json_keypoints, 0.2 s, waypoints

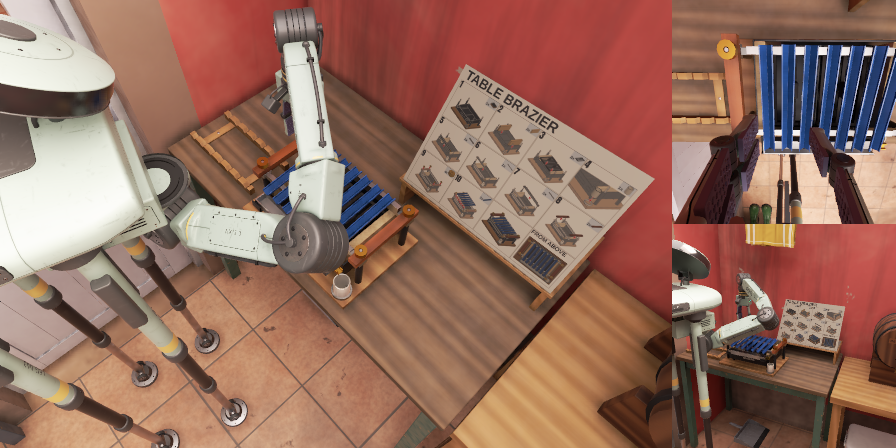R 544 33 283, 0 0 -100, 27 -96 0, 50. Base. Camera 281 -621 1022, 25 48 -84, 89 -46 0
{"arm": {"points": [544.4, 32.8, 402.9, 534.9, 66.9, 283.0, 553.9, -0.1, 282.7]}, "base": [0.0, 0.0, 0.000]}

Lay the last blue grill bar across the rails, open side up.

{"done": true}
